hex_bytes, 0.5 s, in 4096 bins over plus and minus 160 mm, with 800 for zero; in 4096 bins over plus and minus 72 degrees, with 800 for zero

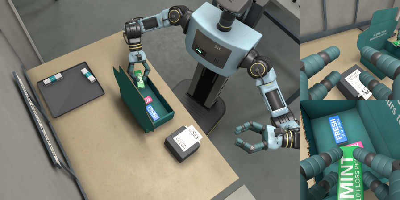R -2 993 668, 16 73 -66, -97 -1 -25, 11, tips 19 -16 129, 19 11 128, -19 23 131, -19 -23 130. L 355 817 313, -96 24 13, 11 -8 99, 24, tips 19 20 131, 19 -20 131, -19 -20 131, -19 20 131. Base. Camera 1133, 4 87 48, 100 -5 0

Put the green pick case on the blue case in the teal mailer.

B1974CBF09137F96F1E878008008008008008008008008008008008007FE7FB7FD800800800C90800800800800800800800800800800800800800800800
